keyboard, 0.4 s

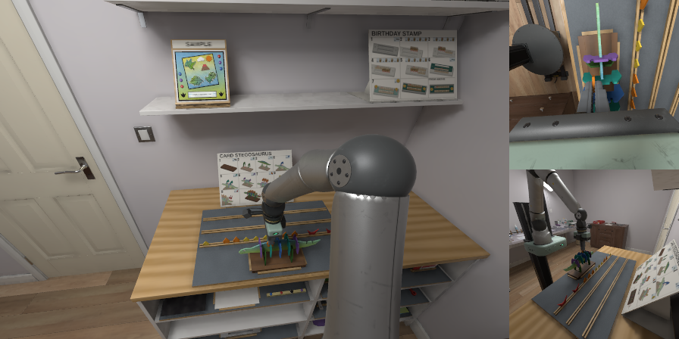R 60 619 466, 0 100 0, -12 0 99, 3. Base. Camera 1603, 0 55 84, 100 0 0

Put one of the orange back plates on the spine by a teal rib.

> f3 x3
